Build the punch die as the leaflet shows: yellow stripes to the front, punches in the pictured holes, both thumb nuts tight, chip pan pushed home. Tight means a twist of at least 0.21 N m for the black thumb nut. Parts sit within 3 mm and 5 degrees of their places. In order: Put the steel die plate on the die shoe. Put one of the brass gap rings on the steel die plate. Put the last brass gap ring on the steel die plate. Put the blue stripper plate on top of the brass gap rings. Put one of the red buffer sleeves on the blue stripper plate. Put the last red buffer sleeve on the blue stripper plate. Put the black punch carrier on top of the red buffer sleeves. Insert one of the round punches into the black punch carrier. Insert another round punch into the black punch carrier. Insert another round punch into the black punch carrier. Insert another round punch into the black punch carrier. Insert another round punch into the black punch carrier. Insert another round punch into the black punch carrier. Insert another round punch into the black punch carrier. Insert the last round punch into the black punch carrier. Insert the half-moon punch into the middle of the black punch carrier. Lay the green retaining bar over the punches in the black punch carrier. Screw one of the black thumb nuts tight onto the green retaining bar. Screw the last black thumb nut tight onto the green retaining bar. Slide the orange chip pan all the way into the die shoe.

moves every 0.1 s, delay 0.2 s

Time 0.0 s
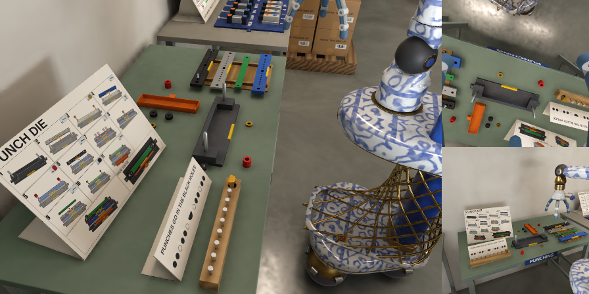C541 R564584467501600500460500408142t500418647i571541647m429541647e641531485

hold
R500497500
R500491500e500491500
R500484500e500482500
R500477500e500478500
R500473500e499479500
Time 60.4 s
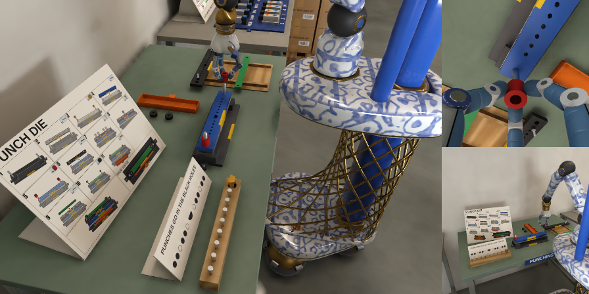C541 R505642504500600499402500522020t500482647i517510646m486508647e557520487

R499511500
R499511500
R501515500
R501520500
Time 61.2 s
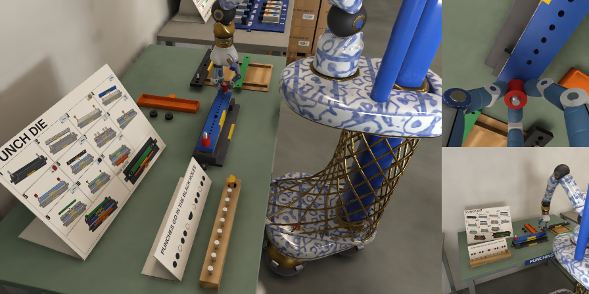C541 R505653504502600499402502522020t500482647i517510646m486508647e548525486

R501500500
hold
Rt500505498i497497498m504496497
R500501500t500502499i499499499m501499499
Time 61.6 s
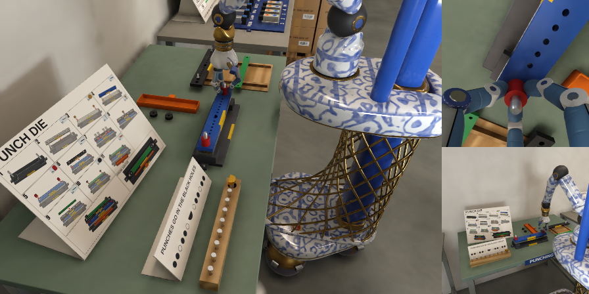C541 R505655505502600499402502522020t500482646i517510646m486508647e546526486

R500502500t500499500i501500500m499500500
Rt500498500i501501500m499500500
R500498500t500498500i502501500m498501500
R500487500t500498500i502501500m498501500
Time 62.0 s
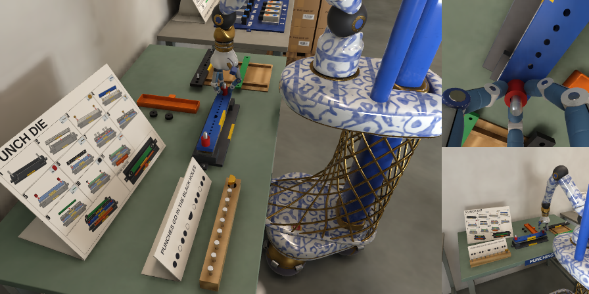C541 R505656504502600499402502522021t500482647i518510646m485509647e546527486

R500475501t500495500i505503500m494503500
R498468507t500490500i510505501m489506500e521487501
R495469515t500485500i514508501m486508500e517490504
R491484529t500483500i516509500m484510499e499499510
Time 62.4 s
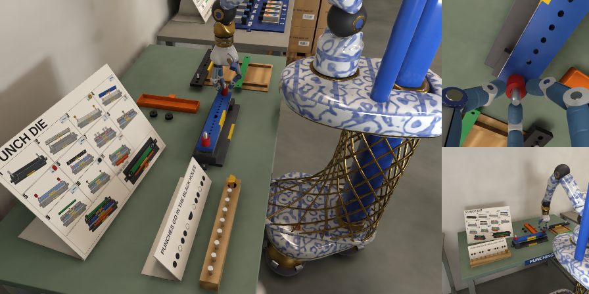C541 R505650505501600499402502522027t500478647i520512646m483510647e550524486

R487501543t500482500i516510500m484510500e481508515
R484509549t500484500i514509500m485509500e474513518
R485510549i509505500e475515520
R486510549i504502500e476515522
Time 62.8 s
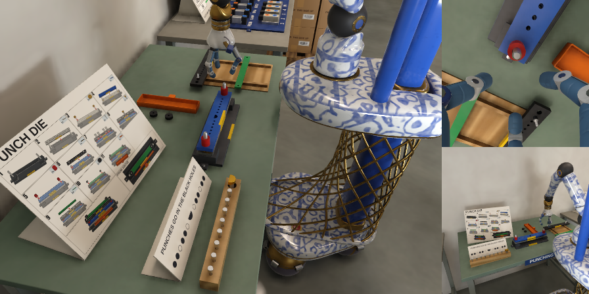C541 R501643517502600499402502521066t500459647i537521647m466520647e550523490

R486510549e477516524
R485510549501499501500e479517525
R485510548e481519527
R485509548e482521528
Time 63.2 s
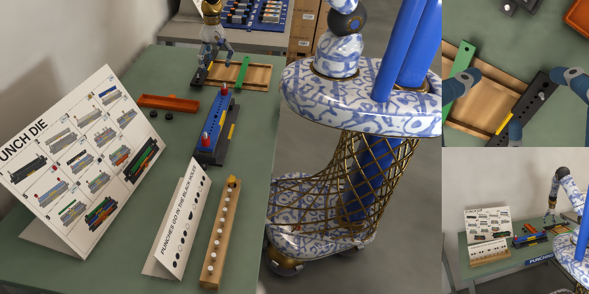C541 R494647538502600499402502522086t500449647i545526647m456526647e539530500

R485509548e483522528
R486511547500500502500e485524529
R487513544
R491517530
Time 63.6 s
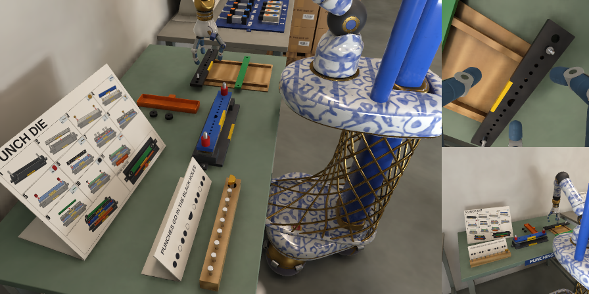C541 R487652559502600499402502521086t500449647i545526647m456526647e530540513

R495520514
R498513504
hold
hold
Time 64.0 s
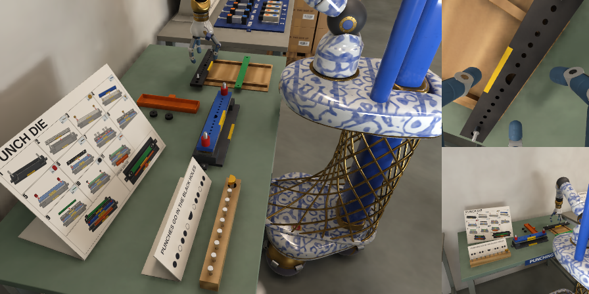C541 R483659573500600498402501521086t500449647i545526647m456526647e525550523

hold
R500503500501501500500
R500507500
R500511500
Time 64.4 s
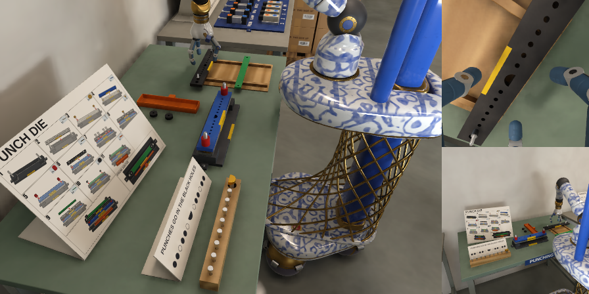C541 R483660573500600499402500521086t500449647i545526647m456526647e525550523

R500513500
R501513500
R501512500
R500509501
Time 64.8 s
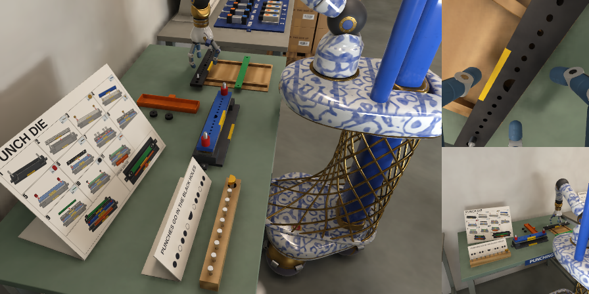C541 R483665573500600500402500522086t500449647i545526647m456526647e524553523

R500506501
R500504500
hold
hold
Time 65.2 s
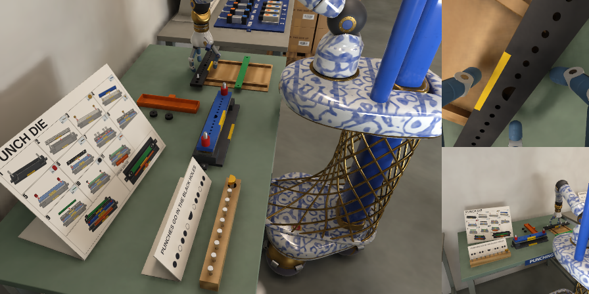C541 R483669573500600500402500522086t500449647i545526647m456526647e523555524

hold
Rt500519500i485491500m515491500
hold
hold
R500499500t500512498i492495499m507495499
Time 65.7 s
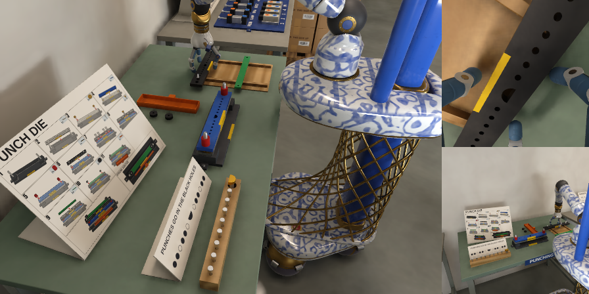C541 R483669573500600500402500522081t500452647i543524647m458524647e522555524

Rt500519496i490492498m509492498
Rt500524494i488489497m511489497
Rt500529491i486486495m513485495
Rt500530489i486482494m513482494
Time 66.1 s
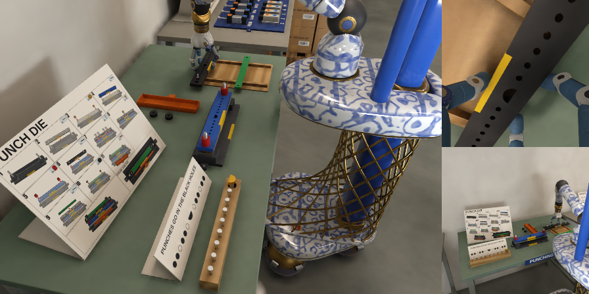C541 R483669573500600500402500522060t500462648i532521647m468521647e523555524

Rt500531487i488479493m512479493
Rt500531487i489477493m511477493
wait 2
R500496500
R500491499
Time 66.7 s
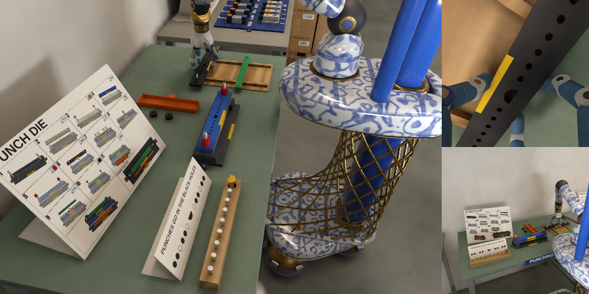C541 R483669573500600500402500522057t500464648i530521647m469521647e522555524

R501484497
R502479492
R503477476
R505479459
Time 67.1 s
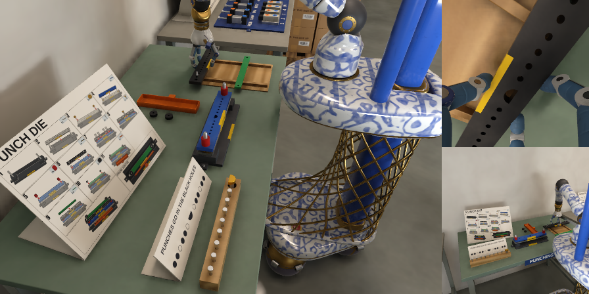C541 R483665572500600500402500522057t500464648i530521647m469521647e523553523

R506481449
R506483448e511478464
R506483448
R506483447
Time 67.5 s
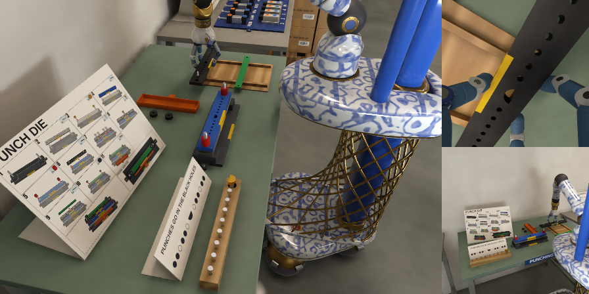C541 R485657554499600500402499522057t500464648i530521647m469521647e528542513

R506483447
R506482447
R506482447
R506483447
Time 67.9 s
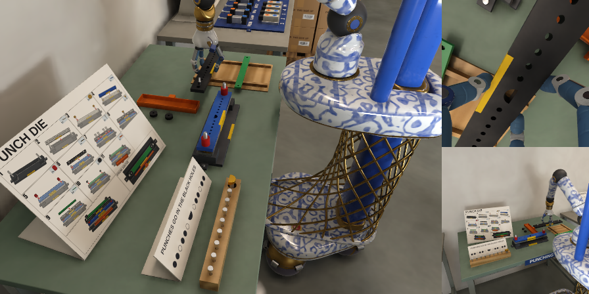C541 R488650531499600500402499522057t500464648i530521647m469521647e536533498

R506483448
R506483448
R506483448e521492478
R505483447e521494479
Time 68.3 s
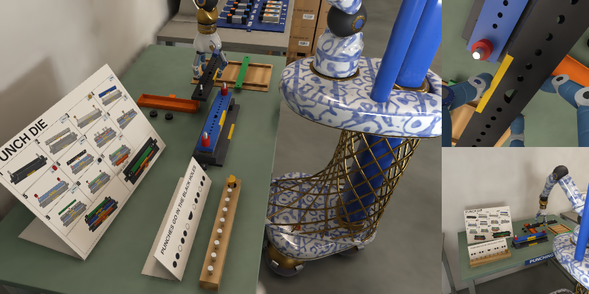C541 R491643508500600500402500522057t500464648i530521647m469521647e546527486

R506483448499500500500e520494482
R506485449e518495485
R506496454e510500485
R505509462e502506484
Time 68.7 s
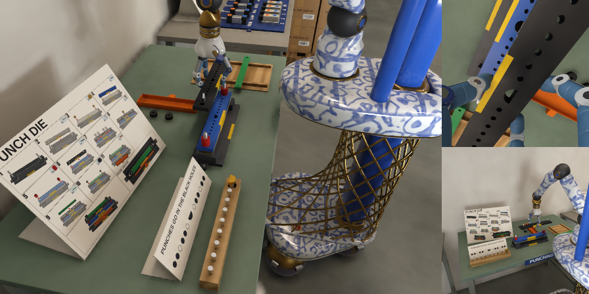C541 R494636485500600500402500522057t500464648i530521647m469521647e555523477

R502518477
R501521491
R501514499
hold
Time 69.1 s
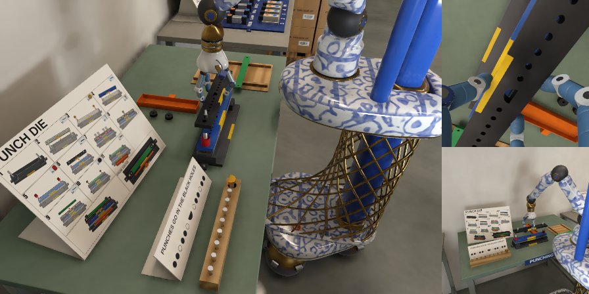C541 R495641471500600500402500522057t500463648i530521647m469521647e557525470

hold
hold
R499501500
R499504500500499499500
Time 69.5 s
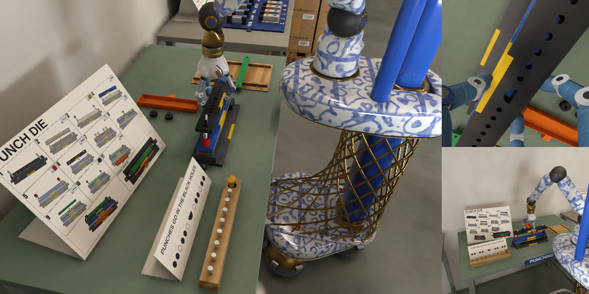C541 R495644471500600500402500522057t500464648i530521647m469521647e555527470

R500505500
R501504500
R501504500
R500505500
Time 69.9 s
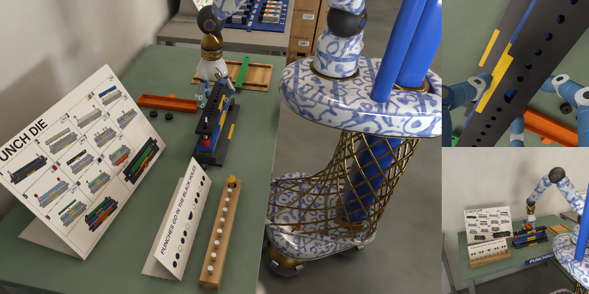C541 R495646471501600500402501521057t500464648i530521647m469521647e554528469

R500506501
R500506501
R500506500
R500505500
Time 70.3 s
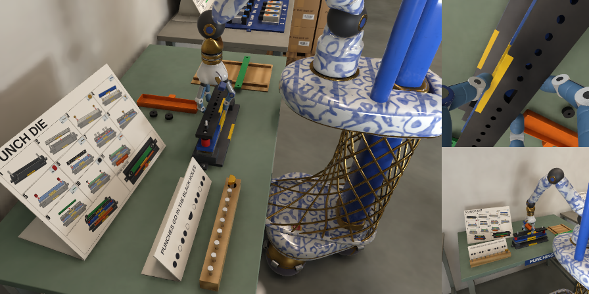C541 R495649471501600500402501521057t500463648i530521647m469521647e552529469

R500502500
hold
hold
Rt500476499i518510500m482510500
Rt500471499i519511501m481511501
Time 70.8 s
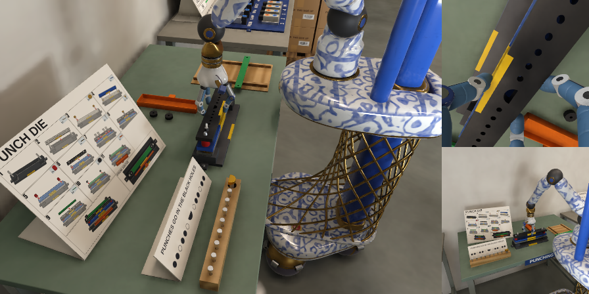C541 R495652471501600500402501521057t500463648i530521647m469521647e550530468

Rt500468499i519512501m481512501
R501501500t500481497i517510498m483510498
Rt500501499i507502498m494502498
Rt500510500i502498499m500498499
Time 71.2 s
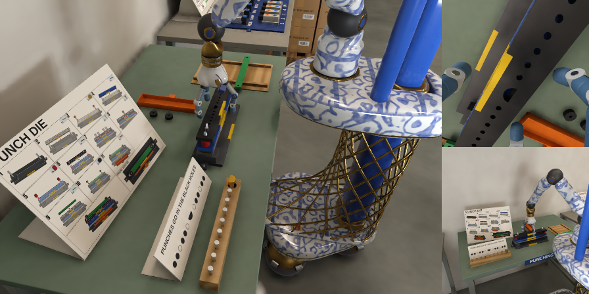C541 R495651471501600500402501521104t500434647i547531648m451531648e551530468

Rt500511501i498496500
Rt500507500m503497500
Rt500503500i498498500
hold
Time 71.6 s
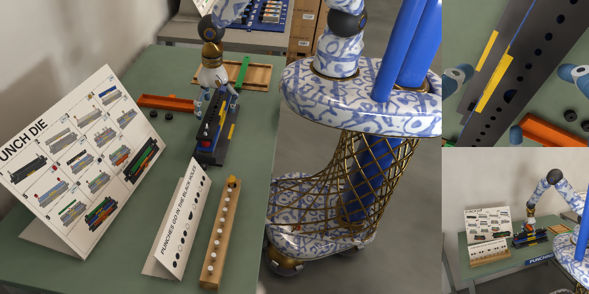C541 R495652471501600500402501521103t500442647i552530647m449531647e550530468

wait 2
R500486500i498499500m502499500
R500472500t500505500i493496500m507496500
R501468500t500509500i490494500m510494500
R500472501500500500500t500510500i490494500m510494500
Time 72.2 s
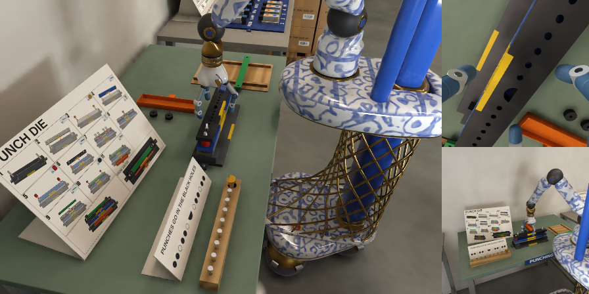C541 R495649471501600500402501521099t500443647i550529647m450529647e552529469

R499483500t500507500i490494500m510494500
Rt500508500i490494500m510494500
R500500500t500511500i490494500m510494500
Rt500512500i489494500m511494500
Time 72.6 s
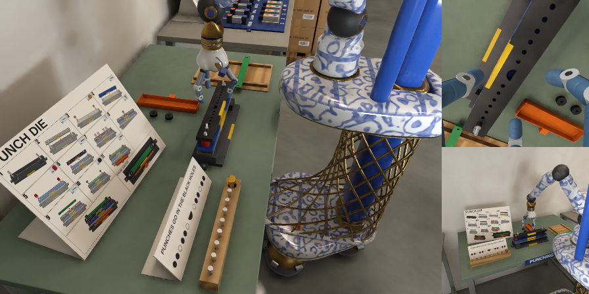C541 R495638471501600499402501521076t500453647i539523647m461523647e558524472

Rt500512500i491494500m509494500
Rt500505500i495497500m505497500
Rt500505500i497498500m503498500
Ri496498499m504498499
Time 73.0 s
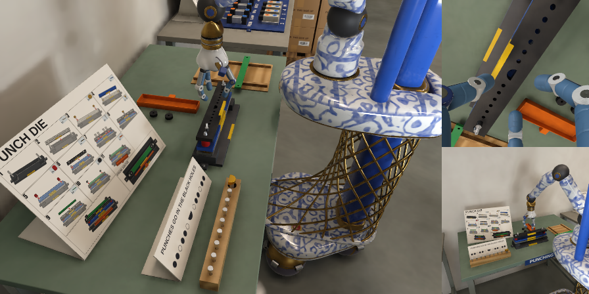C541 R495638471501600499402501521048t500466647i527516647m473516647e558524472

Rt500502500i499499500m501499500 B500502500
Rt500503499i495497498m505497498 B500507500
Rt500501500i501500500m499500500 B500515500
Rt500501500m499501500 B500523500
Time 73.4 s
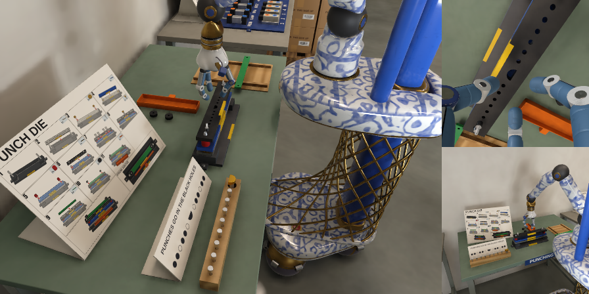C541 R495638471501600499402501521039t500471647i523513646m477513646e557524471

B499531500
B499536500
B499540500
B498543501
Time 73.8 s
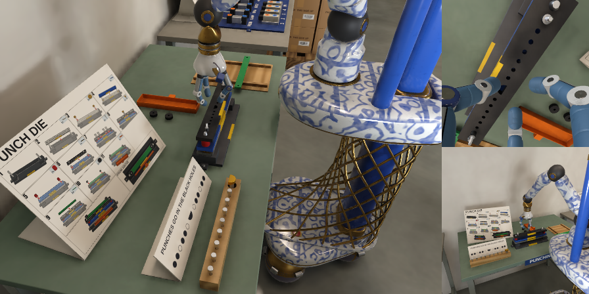C541 R493638462501600499402501521039t500472646i524513646m476513646e556524462

B498544500
B499545500
B499543500
B499539500
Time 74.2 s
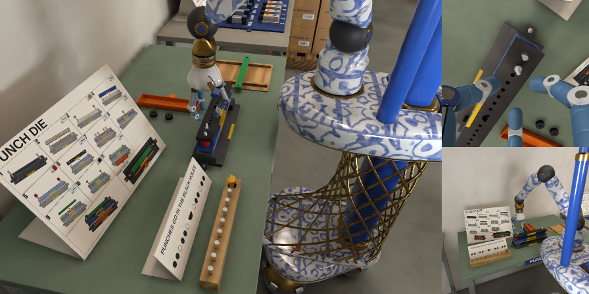C541 R490638443501600499402501521039t500472646i524513646m476514646e553524444

B499535500
B499529500
B499521500
B500514500
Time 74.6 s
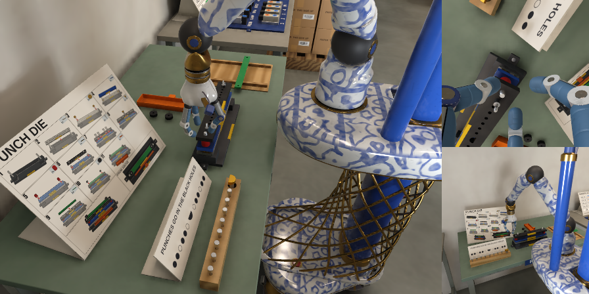C541 R487638426501600500402501520039t500472646i524513646m476514646e549524427

hold
hold
hold
hold
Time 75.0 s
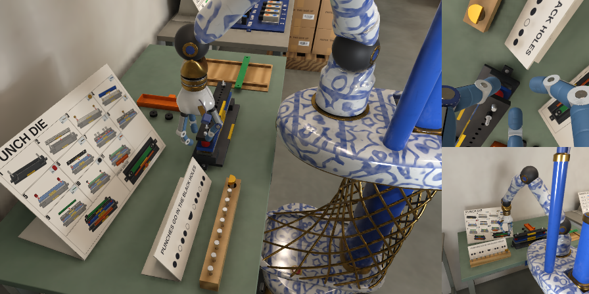C541 R486638420501600500402501520039t500472646i524513646m476514646e548524420

hold
hold
R502502487500497500500
R503504471500495500500
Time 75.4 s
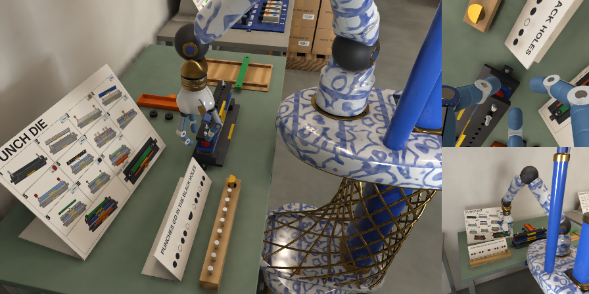C541 R486638420501600499402501520039t500472646i524513646m476514646e548524420

R505505458500493500500
R506506450500491500500
R507507447500490500500
R507508446499490501500
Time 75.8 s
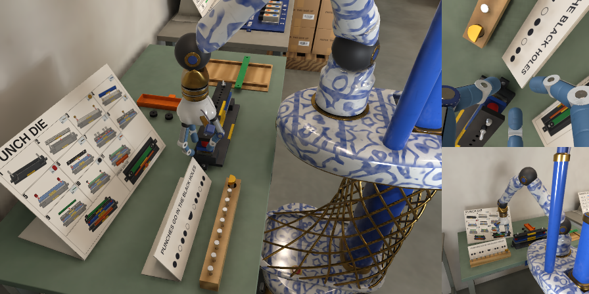C541 R487640409501600500401501514039t500472646i524513646m476514646e549526416

R506507446499490501500
R506507447499490500500e503515477
R507507447499490500500e503517476
R507507447499490500500
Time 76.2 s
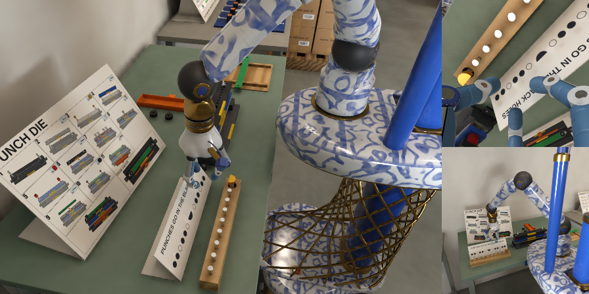C541 R490643386500600500400500499039t500472646i524513646m476514646e550531407

R506507448499490500500
R506507448499490501500
R506508448499490501500
R506510451499491500500
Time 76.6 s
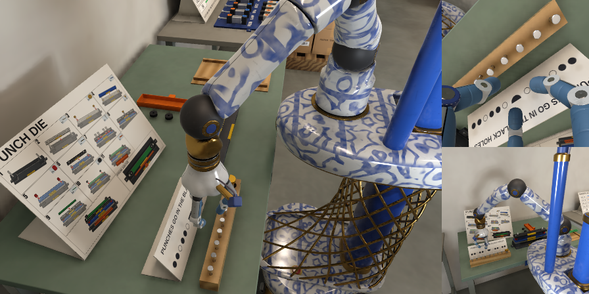C541 R493646362501600500401501483039t500472646i524513646m476514646e551539397

R504516467499494500500
R502520483499496500500
R501513494
R500504499
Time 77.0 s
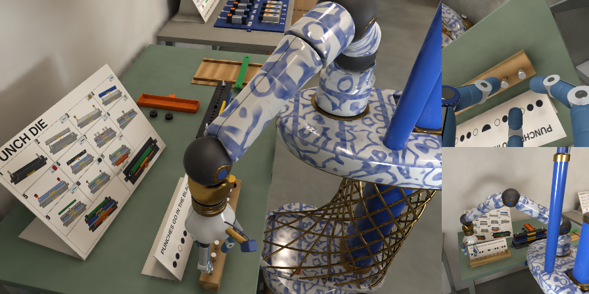C541 R495651343501600501404501471039t500472646i524513646m476514646e550550388

hold
hold
R499503500t500505500i496498500m503498500
R498507500500500501500
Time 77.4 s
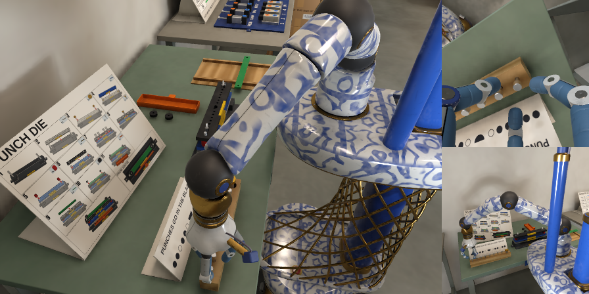C541 R495654341501600500405501469039t500472646i524513646m476514646e549553387

R498510500i496498500m504498500
R499511501t500505500i496498500m504498500
R499510501i496498500m504498500
R500508500t500504500i496498500m504498500
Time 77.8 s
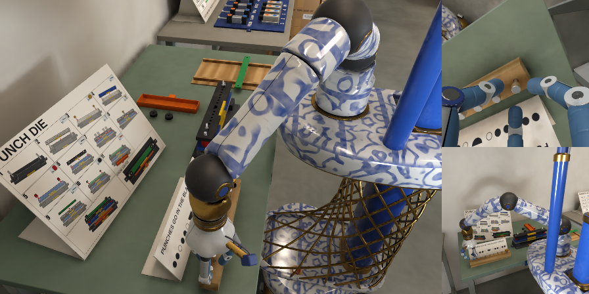C541 R495657341500600500405500469031t500477646i521512646m479512646e548554386

R500504500t500505500i496498500m504498500
Ri496498500m504498500
Rt500505500i496498500m504498500
Rt500505500i496498500m504498500
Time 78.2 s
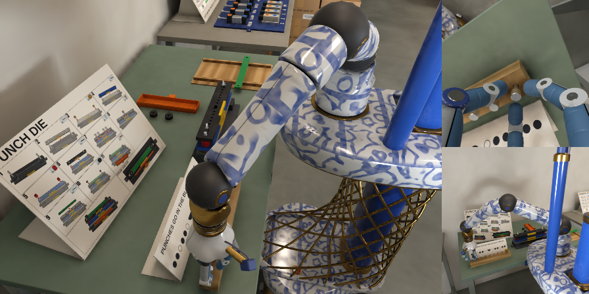C541 R495661341500600500405500469022t500482646i516509647m483510646e548556386

Rt500505500i496498500m504497500
R500498500t500505500i496497500m504497500
R500488500t500505500i496497500m504497500
R500476500t500502499i497498498m503498498
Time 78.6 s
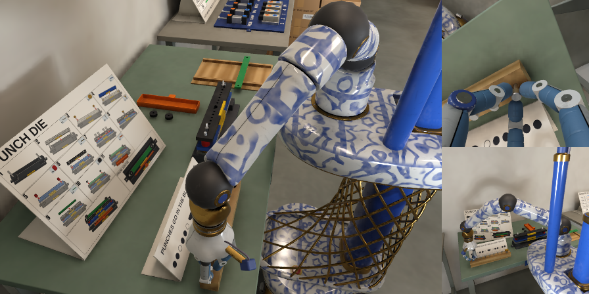C541 R494661341500600500405500469011t500488646i512507647m487508646e548556386

R500468502t500506496i491495494m509495494e508484505
R500465506t500510493i486492490m514492490e509481508
R501469521t500511493i485492491m515492491e508474515
R502475539m514493492e508468522
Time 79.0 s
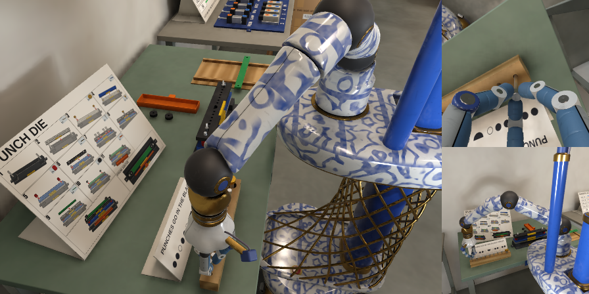C541 R494652341500600499405500469008t500489647i511506647m489506646e550551387

R502483550t500510495
R502491554
R503494555
R503494556
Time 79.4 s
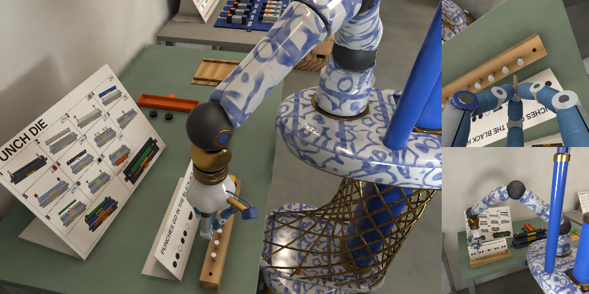C541 R495641356500600499405499469006t500490645i510506646m489506646e553538397

R503494556
R502494556
R502494556e505484525
R503494556
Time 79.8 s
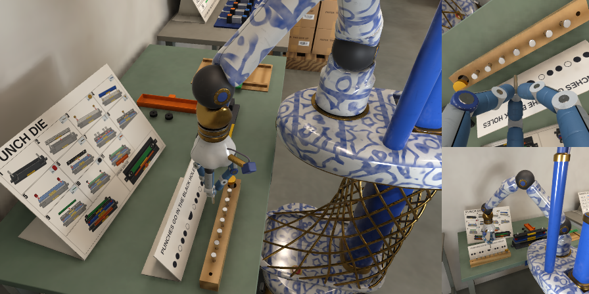C541 R497638380499600499405499469006t500490646i510506646m489506646e555527409

R503495556
R503495556
R502494556
R503494555
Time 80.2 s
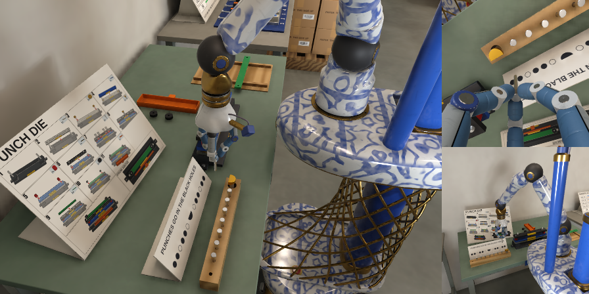C541 R498636404500600498405499469006t500490646i510506646m489506646e557520421

R503495555
R502495556
R502494556
R503494556e501497514
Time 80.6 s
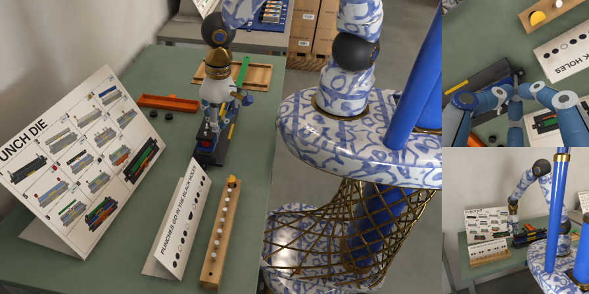C541 R499634428500600498405499469006t500490646i510506646m489506646e558516433

R503494556e499498512
R503495555502500499500e497499514
R503495556e495501514
R503494556e493502513
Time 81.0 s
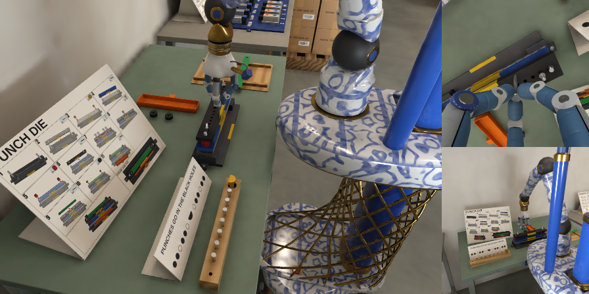C541 R500631452499600498405499469006t500490646i510506646m489506646e559514441

R503494555e490502512
R503496555e487504512
R502500553
R503506547
